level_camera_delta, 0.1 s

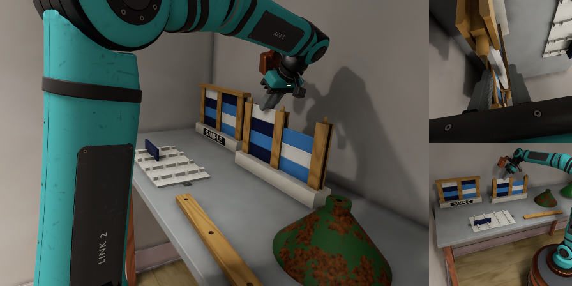R 170 148 880, -29 82 50, -87 0 -50, 24. Base. Camera 371, 1 30 95, 100 -5 0

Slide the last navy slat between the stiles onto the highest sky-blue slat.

R477481504 B500500500
